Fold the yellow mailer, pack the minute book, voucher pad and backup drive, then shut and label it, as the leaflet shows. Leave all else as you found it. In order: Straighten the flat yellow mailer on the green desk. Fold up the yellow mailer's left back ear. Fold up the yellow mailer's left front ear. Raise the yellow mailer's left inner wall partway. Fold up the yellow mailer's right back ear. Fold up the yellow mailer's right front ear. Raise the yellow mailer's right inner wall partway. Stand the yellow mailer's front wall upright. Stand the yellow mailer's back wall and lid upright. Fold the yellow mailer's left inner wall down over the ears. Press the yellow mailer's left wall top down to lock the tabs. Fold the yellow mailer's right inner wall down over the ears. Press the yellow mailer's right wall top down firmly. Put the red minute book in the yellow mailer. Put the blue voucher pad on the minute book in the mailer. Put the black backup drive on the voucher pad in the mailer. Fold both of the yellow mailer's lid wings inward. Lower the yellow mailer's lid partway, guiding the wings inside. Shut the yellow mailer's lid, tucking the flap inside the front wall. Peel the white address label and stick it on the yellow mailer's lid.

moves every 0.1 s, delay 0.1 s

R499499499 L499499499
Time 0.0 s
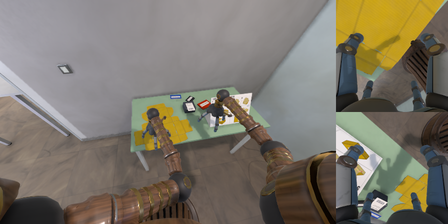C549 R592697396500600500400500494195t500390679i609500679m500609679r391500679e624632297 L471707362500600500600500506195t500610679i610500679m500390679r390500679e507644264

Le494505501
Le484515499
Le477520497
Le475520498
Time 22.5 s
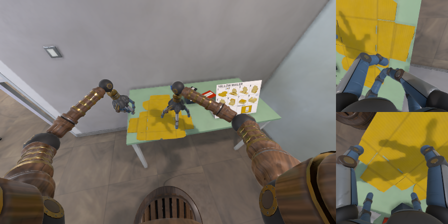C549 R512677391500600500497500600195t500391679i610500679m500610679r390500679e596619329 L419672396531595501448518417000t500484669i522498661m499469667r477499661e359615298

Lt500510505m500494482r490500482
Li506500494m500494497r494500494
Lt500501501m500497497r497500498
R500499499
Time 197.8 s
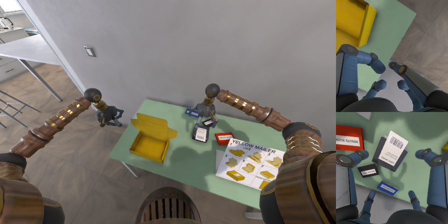C549 R560670375500600500418500557170t500405679i595500678m500595679r405500679e638604305 L398670366508600502443506418014t500499678i534500632m500466632r466500632e342612275

hold
hold
hold
R508500497t500496500i504500500m500504500r496500500
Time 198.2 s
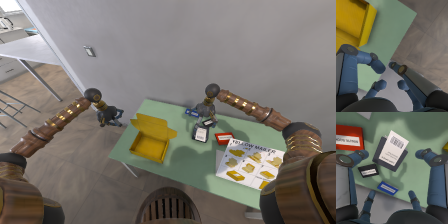C549 R560670375500600500418500557170t500405679i595500678m500595679r405500679e638604305 L398670366508600501443506418014t500499678i534500632m500466632r466500632e342611275

R518500494500501500500t500491500i509500500m500508500r491500500
R530500490500502500500r492500500
R541500487500502500500
R548500485500502500500e523496466
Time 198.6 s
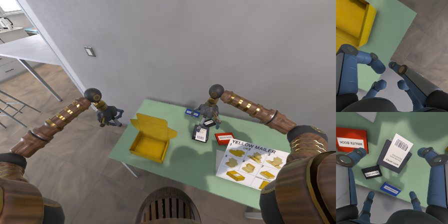C549 R567670372500600500419500558185t500397679i603500678m500602678r397500679e642605299 L398670366508600501443506418014t500499678i534500632m500466632r466500632e342611274

R551501484500503500500e522495464
R551502484500503500500e520496463
R550503484500503500500e517497464
R550506484500503499500e514497466
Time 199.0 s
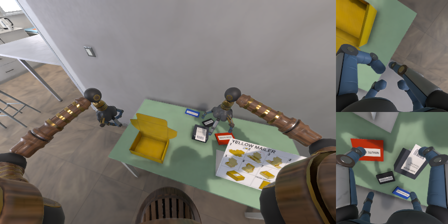C549 R589671366499600500421499561188t500396679i604500678m500603678r396500679e652603282 L398669366508600502443506418014t500499678i534500632m500466632r466500632e341612275

R549511484499503499500
R543519486
R536527489500502500500
R526534492
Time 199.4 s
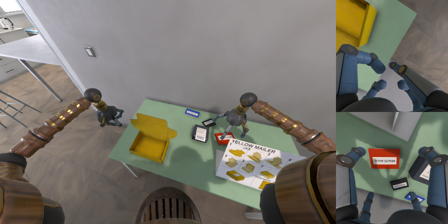C549 R610676360500600500423500564188t500396679i604500678m500603678r396500679e657603267 L398670366508600502443506418014t500499678i534500632m500466632r466500632e341612275

R517537494500501499500e497513490
R510530496e497510496
R505520497e497508498
R502509498e498504500
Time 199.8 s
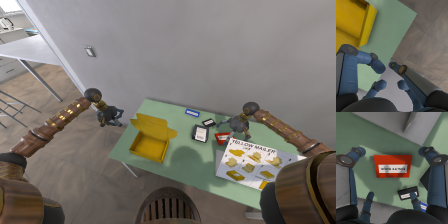C549 R618691357500600499424500565187t500396679i604500678m500603678r396500679e656609261 L398669366508600501443506418014t500499678i534500632m500466632r466500632e341611275

hold
hold
R499499499
R499500499
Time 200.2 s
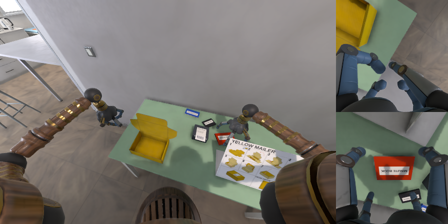C549 R619694357500600500424500566187t500396679i604500678m500603678r396500679e656610260 L398670366508600501443506418014t500499678i534500632m500466632r466500632e341612275

R498506500
R498513501
R496522501
R496529501
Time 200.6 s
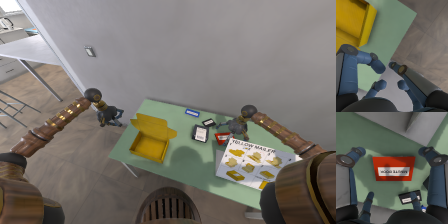C549 R619697358500600500424500565187t500396679i604500678m500603678r396500679e655612261 L398670366508600501443506418014t500499678i534500632m500466632r466500632e341612275

R497528501
R498522500501499500500
R499513499
R500506499
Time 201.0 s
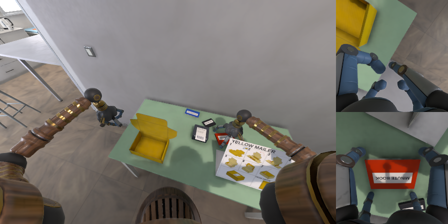C549 R617709358500600500424500565187t500396679i604500678m500603678r396500679e652617262 L398670366508600501443506418014t500499678i534500632m500466632r466500632e341612275

hold
R499500499
hold
Ri499500501
Rt500504500i496500501m500496501r503500500
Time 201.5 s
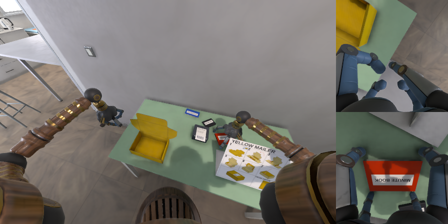C549 R617710358500600500424500565187t500396679i604500679m500603678r396500679e651618262 L398670366508600501443506418014t500499678i534500632m500466632r466500632e341612275

Rt500509500i490500500m500490500r509500500
Rt500512500i488500500m500487500r512500500
Rt500510500i488500500m500488500r512500500
Rt500507500i487500500m500487500r512500500
Rt500505500i488500500m500493500r511500500
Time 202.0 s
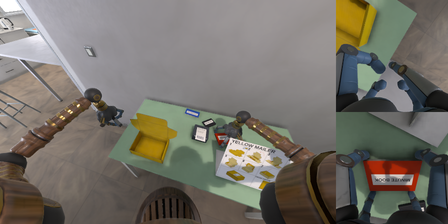C549 R617710358500600500424500565164t500408679i593500678m500591678r408500678e651618262 L398670367508600502443506418014t500499678i534500632m500466632r466500632e342612275

Rt500505500i493500500m500493500r506500500
Rt500507500i494500501r505500501
Rt500497500i494500501m500495501r505500501
Rt500500501i487500501m501489501r512500501
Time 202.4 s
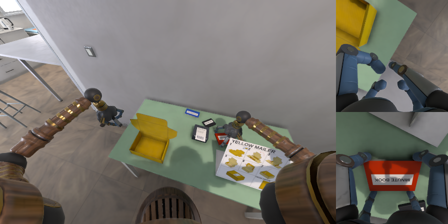C549 R617710358500600500424500565152t500414679i587500678m499585678r413500678e651618262 L398670367508600501443506418014t500499678i534500632m500466632r466500632e342612275

Rt500505502i481501501m501483501r518500501
Rt500508501i481501500m501483500r518500500
Rm502485500r514499500
Ri483503500m504486500
